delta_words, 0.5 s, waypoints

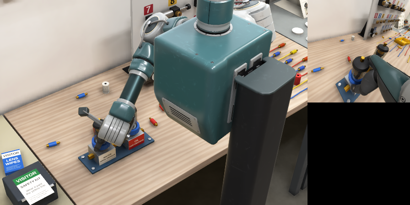R -160 1060 1110, -42 89 16, 37 0 93, 52, tips 14 13 124, 24 79 126, 6 79 125, -10 43 56, -22 42 51. Base. Camera 1136, 0 63 78, 100 -1 0

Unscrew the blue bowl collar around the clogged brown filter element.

R right 2 up 1 near 1 tipaway 0 open 2t500499500i500501500m500501500r499499500l500500500 B500500500
